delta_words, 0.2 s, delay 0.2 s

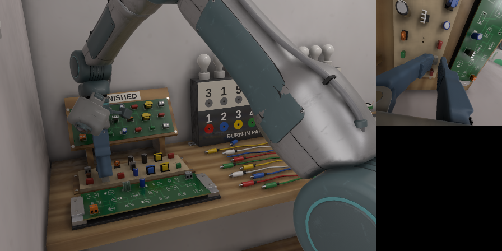R -210 357 746, 7 97 -21, 32 -22 -92, 15. Base. Camera 398, -1 32 95, 100 3 0

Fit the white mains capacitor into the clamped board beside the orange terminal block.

R down 14 near 1 tipaway 0 B500500500
